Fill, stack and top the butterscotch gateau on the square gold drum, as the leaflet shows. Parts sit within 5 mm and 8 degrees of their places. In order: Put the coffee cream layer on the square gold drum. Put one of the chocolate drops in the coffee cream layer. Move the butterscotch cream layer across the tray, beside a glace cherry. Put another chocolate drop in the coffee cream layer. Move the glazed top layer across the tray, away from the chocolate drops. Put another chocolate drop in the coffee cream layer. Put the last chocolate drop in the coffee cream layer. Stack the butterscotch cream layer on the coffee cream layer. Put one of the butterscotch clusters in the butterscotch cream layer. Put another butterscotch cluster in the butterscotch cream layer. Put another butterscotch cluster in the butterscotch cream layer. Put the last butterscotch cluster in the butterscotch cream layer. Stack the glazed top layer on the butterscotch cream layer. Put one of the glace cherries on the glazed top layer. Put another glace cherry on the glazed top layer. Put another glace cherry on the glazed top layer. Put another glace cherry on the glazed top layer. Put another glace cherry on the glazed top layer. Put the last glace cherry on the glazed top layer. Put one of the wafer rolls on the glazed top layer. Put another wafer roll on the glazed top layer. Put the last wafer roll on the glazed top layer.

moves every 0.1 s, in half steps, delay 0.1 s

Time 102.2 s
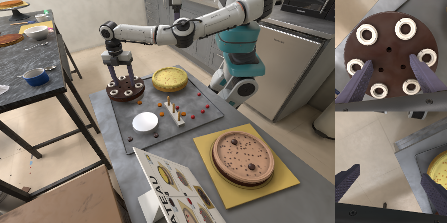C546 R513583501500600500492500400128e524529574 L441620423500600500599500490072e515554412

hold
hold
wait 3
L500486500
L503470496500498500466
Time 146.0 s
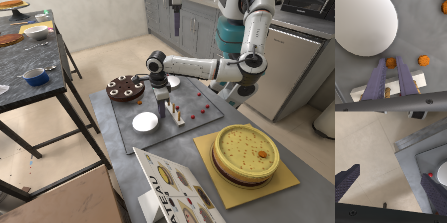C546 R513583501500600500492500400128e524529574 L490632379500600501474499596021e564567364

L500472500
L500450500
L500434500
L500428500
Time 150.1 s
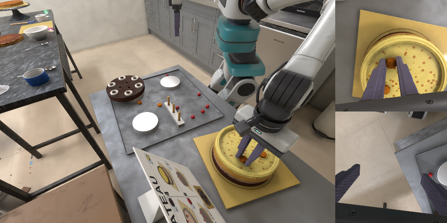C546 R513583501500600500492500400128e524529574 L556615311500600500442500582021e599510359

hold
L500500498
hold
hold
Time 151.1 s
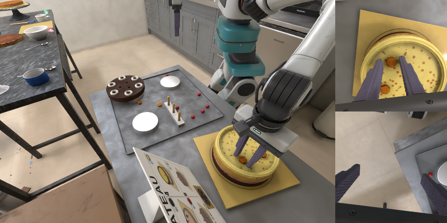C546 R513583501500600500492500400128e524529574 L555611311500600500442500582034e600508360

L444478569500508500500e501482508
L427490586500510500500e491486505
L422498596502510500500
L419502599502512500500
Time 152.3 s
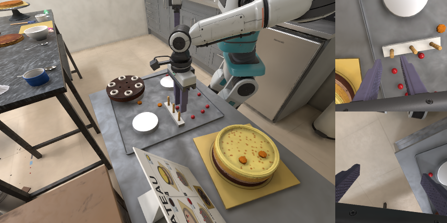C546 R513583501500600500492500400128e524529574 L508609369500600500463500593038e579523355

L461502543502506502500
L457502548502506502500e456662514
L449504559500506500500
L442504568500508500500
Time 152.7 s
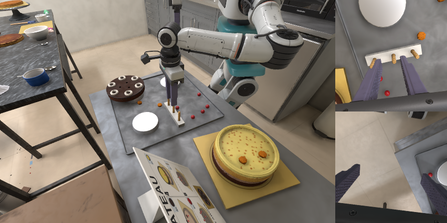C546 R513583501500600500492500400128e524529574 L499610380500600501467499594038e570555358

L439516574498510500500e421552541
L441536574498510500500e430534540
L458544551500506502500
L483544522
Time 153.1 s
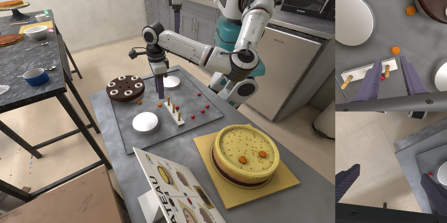C546 R513583502500600500492500400128e524529574 L487616395500600500473500596038e555565367

L497530504
hold
hold
hold
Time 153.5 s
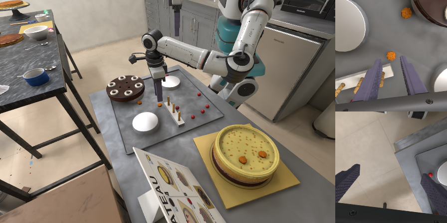C546 R513583501500600500492500400128e524529574 L486620395500600500473499596038e555566367

L500510500
L500522500
L500534500
L500538500500502500500
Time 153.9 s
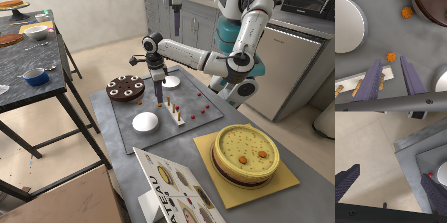C546 R513583501500600500492500400128e524529574 L486625395500600501473499596038e556567367

L500534500
L500530500500500500500
L500524500
L500518500
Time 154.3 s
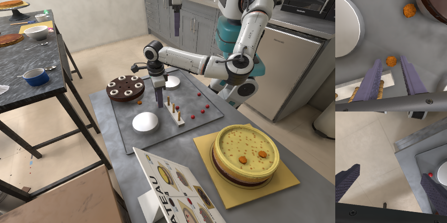C546 R513583501500600500492500400128e524529574 L486631395500600501473499596038e557569368

L500510500
hold
hold
L500500502500500500479
hold
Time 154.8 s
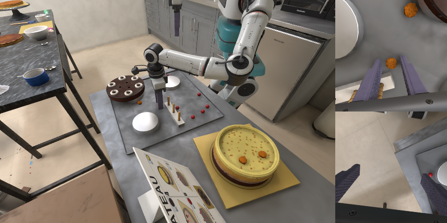C546 R513583501500600500492500400128e524529574 L486633395500600501474499596038e557570368

L500500500
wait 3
L500500500500500500495
hold
hold
L500488500
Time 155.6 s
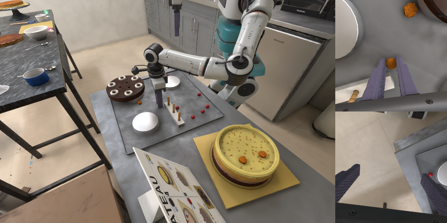C546 R513583501500600500492500400128e524529574 L486633395500600500474499596021e557570368

L500472500
L500452500
L500436500
L500428500
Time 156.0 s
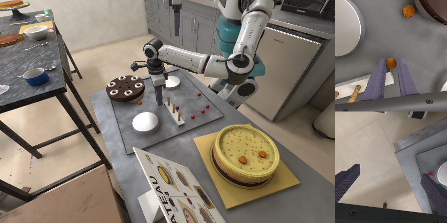C546 R513583501500600500492500400128e524529574 L486625395499600500474499596021e556567367

L500430500
L500448500e489470494
L500466500e493468491
L500484500e497484495
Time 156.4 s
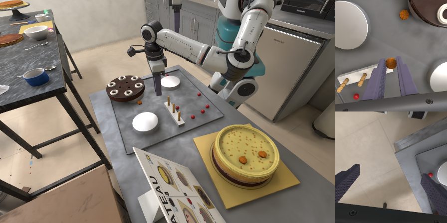C546 R513583501500600500492500400128e524529574 L486611395500600500474500596021e554561366

L500496500e500496498
hold
hold
L514500490500498500500
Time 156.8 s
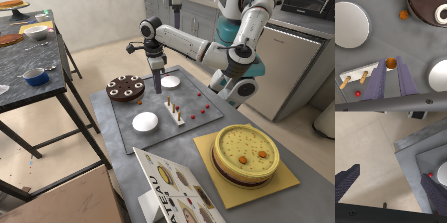C546 R513583501500600500492500400128e524529574 L486610395500600501474499596021e553560365

L530500476500496500500
L555500457500494500500
L577498440500492498500
L591496432502490498500
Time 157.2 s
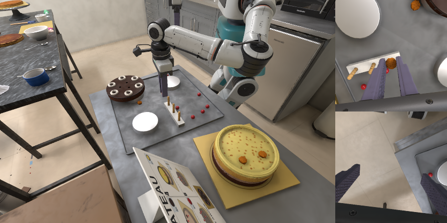C546 R513583501500600500492500400128e524529574 L500610384500600500468500595021e567551358

L595496429502488500500
L595494427500488500500e595332500
L598494425500488498500e584364520
L600496422500486498500e581394530
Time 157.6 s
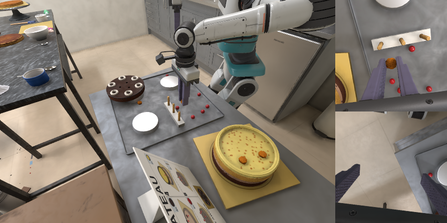C546 R513583502500600500492500400128e524529574 L519609370500600500461499592021e589517356

L600496422500486500500e578422533
L600494423500488500500
L600496423500488498500
L598496421498488498500
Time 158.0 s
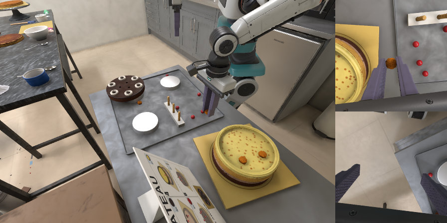C546 R513583501500600500492500400128e524529574 L542608353499600501452499587021e606502364

L598496423498488498500
L595496427500490498500
L586498434500490500500
L564498451498492500500
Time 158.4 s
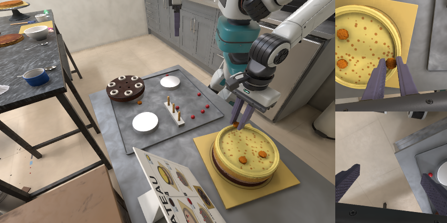C546 R513583501500600500492500400128e524529574 L563608336499600501444499583021e617499369

L541498470498496498500
L518500484e508506501
hold
L500500500
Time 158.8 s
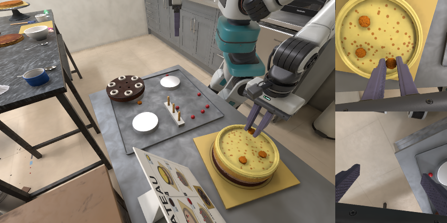C546 R513583501500600500492500400128e524529574 L568608332500600500443500582021e619500370

hold
L500500500500498500500
L498510500
L498520502
L500524502
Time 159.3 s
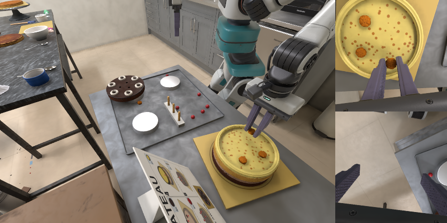C546 R513583501500600500492500400128e524529574 L568609332500600500442500581021e618501369

L500524500
L500522500
L500518500500500500515
L500510498500500500513
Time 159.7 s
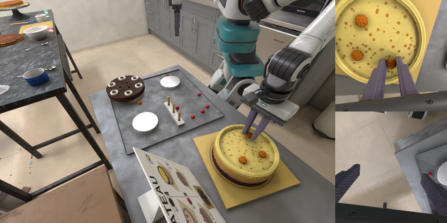C546 R513583501500600500492500400128e524529574 L568614332500600500442500581021e617503368

hold
hold
hold
hold
L500484500
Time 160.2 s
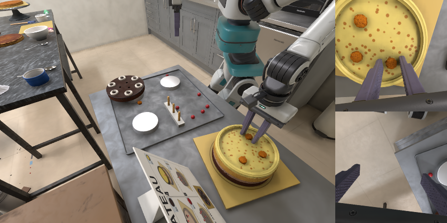C546 R513583501500600500492500400128e524529574 L568615332500600500442500581034e617503368

L495468503500498500504
L477452517500490500500
L451448531500480500500
L424472548500468500500
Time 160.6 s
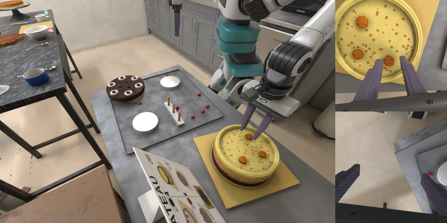C546 R513583501500600500492500400128e524529574 L564607335500600500438500578038e616498370

L409500560500460500500e446494482
L400512562500458500500e435506474
L398512564500458500500e429510474
L400510564500456500500e427518473
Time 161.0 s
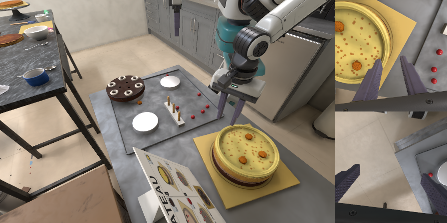C546 R513583501500600500492500400128e524529574 L544606348500600500417500556038e602498365

L400510564500456502500
L398512564500456502500
L402512561500458502500
L420508551502466502500e447564476
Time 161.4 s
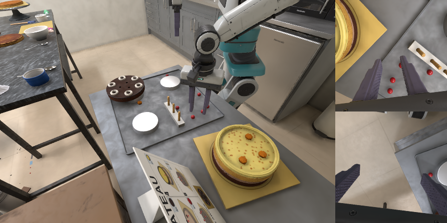C546 R513583501500600500492500400128e524529574 L521608362501600499403501526038e585507359

L436506539502474502500e461574478
L445504534500478502500e471594478
L449506531500480502500e479638479
L454506526500480502500e475668492
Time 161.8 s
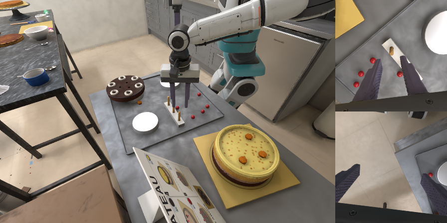C546 R513583502500600500492500400128e524529574 L506610372500600500400500504038e578530354

L456504524500482502500e460650512
L456502526498484500500e452606523
L460504527498484500500e450572527
L455506530500482500500
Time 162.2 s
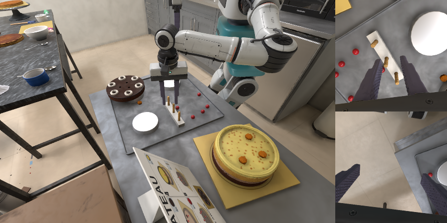C546 R513583501500600500492500400128e524529574 L498611377500600500400500492038e568556359

L433510543500474500500e426546540
L409510558498464502500e404530551
L398510564498458502500e399514558
L398510564500458502500e403512569
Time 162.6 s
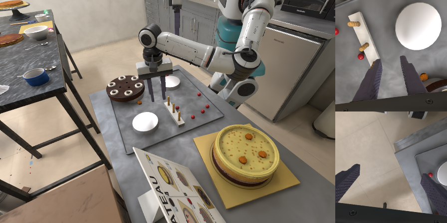C546 R513583501500600500492500400128e524529574 L481613387501600500405501469038e548563370

L407516559500462502500e414512575
L420524553500466502500
L447528533500478502500
L476528513500490502500
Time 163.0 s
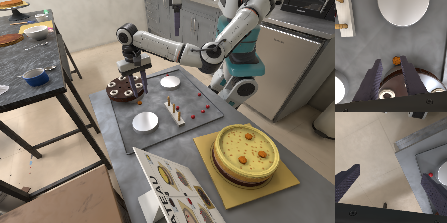C546 R513583502500600500492500400128e524529574 L462617400501600500417501444038e533565385

L492518501
L498508500
L500502500500500502500
hold
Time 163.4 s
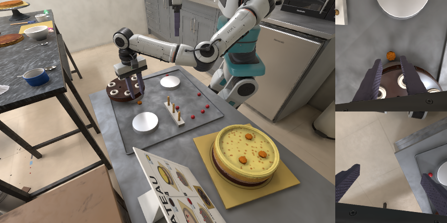C546 R513583501500600500492500400128e524529574 L461620401501600500419500442038e533566385

L500502498
L500510498
L500520500
L502532500
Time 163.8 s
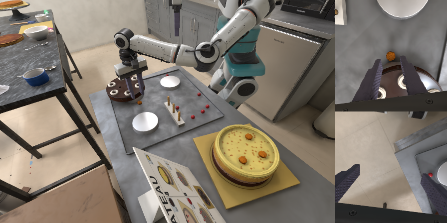C546 R513583501500600500492500400128e524529574 L461621400500600499419500442038e533567385

L502540500502500502500
L500536500
L500528500
L498522500
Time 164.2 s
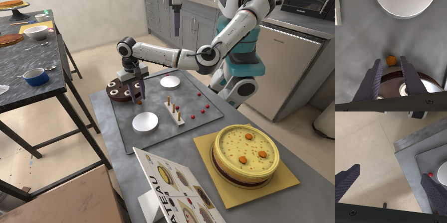C546 R513583501500600500492500400128e524529574 L461629401499600500419500442038e534570385

L500520500
L500512500
hold
hold
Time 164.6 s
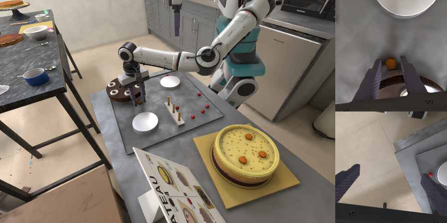C546 R513583501500600500492500400128e524529574 L461633400499600500419500442038e535570386

L500500500500500500479
hold
hold
hold
hold
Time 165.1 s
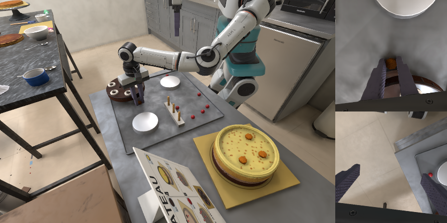C546 R513583501500600500492500400128e524529574 L461633400499600500419500442021e535570386

hold
L500500500500500500495
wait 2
L500488500
L500474500
L500458500
L500448500
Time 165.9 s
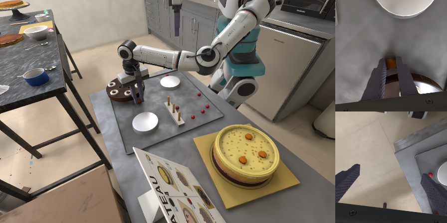C546 R513583501500600500492500400128e524529574 L461629401499600500419500442021e534569385

L500454500
L502470500
L500486500
hold
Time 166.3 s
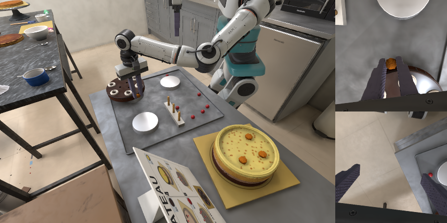C546 R513583501500600500492500400128e524529574 L461620400499600500419499442021e533566384

hold
hold
hold
L512498488
L526496471500498500500
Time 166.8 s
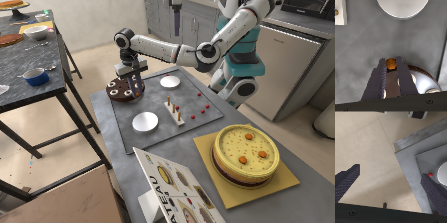C546 R513583502500600500492500400128e524529574 L462620400499600500419500442021e534566383

L546492448500494500500
L565490427500492498500
L577488414502490498500
L586486411502488498500
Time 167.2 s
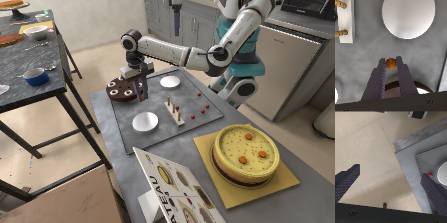C546 R513583501500600500492500400128e524529574 L473618387499600500422499438021e548564370

L590486412500488498500
L591488412500490498500
L589488418500490498500
L588486426500490498500
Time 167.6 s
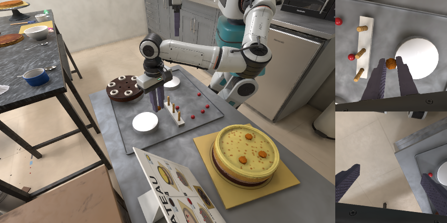C546 R513583501500600500492500400128e524529574 L493615367499600500427500431021e570550357

L587486430500492498500e580344479
L589486432500492500500e563342501
L593484431502488500500
L601484428502488500500
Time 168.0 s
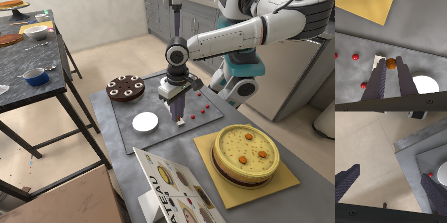C546 R513583502500600500492500400128e524529574 L512613352500600500432500427021e585518356

L605484430500490500500
L606484435500488498500
L604486438500488498500e555464522
L599488442498490498500e552476520
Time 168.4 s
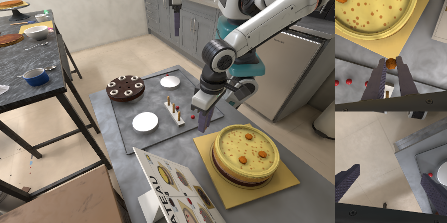C546 R513583501500600500492500400128e524529574 L536609336499600500439500421021e598504361

L579492455498494498500
L553494471500496498500
L528498486
hold
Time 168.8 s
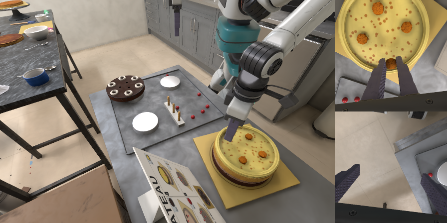C546 R513583501500600500492500400128e524529574 L551607328500600500443500418021e604501364

hold
L500500500
hold
L500502500
L500512500500498500500
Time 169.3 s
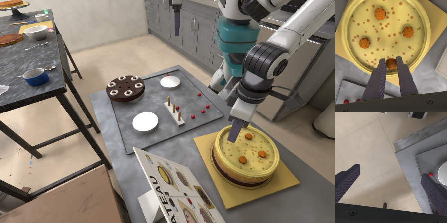C546 R513583501500600500492500400128e524529574 L551607327500600500443500418021e604501364

L500522498
L498524498
L500522498
L500520500
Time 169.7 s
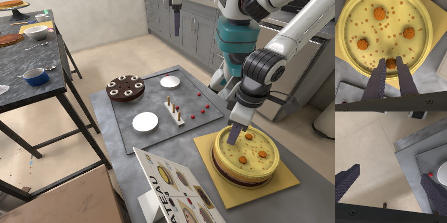C546 R513583501500600500492500400128e524529574 L551612327500600500444500417021e603503363

L500516500500500500515
L500510500500500500513
hold
hold
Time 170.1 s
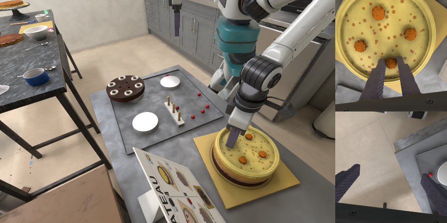C546 R513583501500600500492500400128e524529574 L551615327500600500444500417036e602504362

hold
hold
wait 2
L500484500
L495470503500500500536
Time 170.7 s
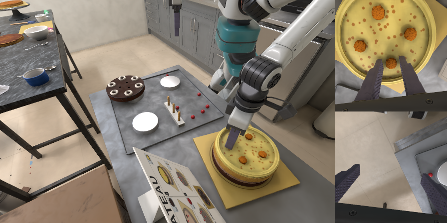C546 R513583501500600500492500400128e524529574 L551614327500600500444500417034e602504362

L472466524500508500500
L444472549500516500500
L424484566500520500500e477504493
L412496574500524500500e466518485
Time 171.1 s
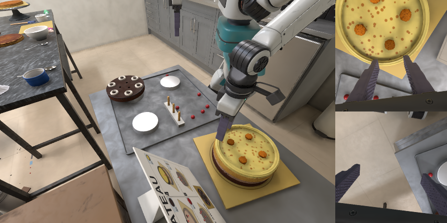C546 R513583502500600500492500400128e524529574 L540607337500600500436500424070e600502363

L410500578500526500500e456528482
L410502580500526500500
L408500580500526500500
L410500576502524500500
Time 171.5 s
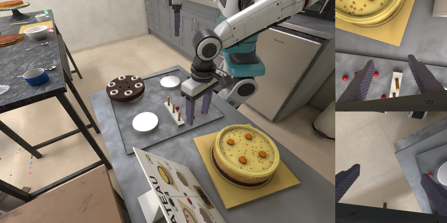C546 R513583501500600500492500400128e524529574 L517607357501600499420500440070e588510358

L424500566502520502500
L435500555500518502500
L440500550500518502500
L443502546502516502500e451660501
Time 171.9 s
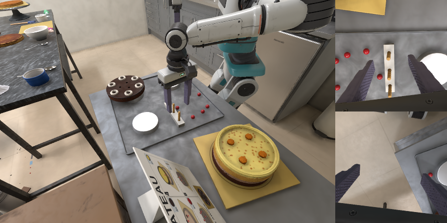C546 R513583502500600500492500400128e524529574 L505607368500600500413500451070e578532354

L443502546500514500500e441648520
L438498550500516502500
L431498559500518502500
L419500571498522500500e402540549
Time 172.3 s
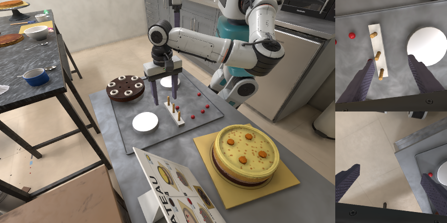C546 R513583501500600500492500400128e524529574 L489608381500600501407501463070e562558361

L408500578498526500500e398510552
L406498579500526502500e403498557
L408500580500526502500e410500566
L408500578500526502500
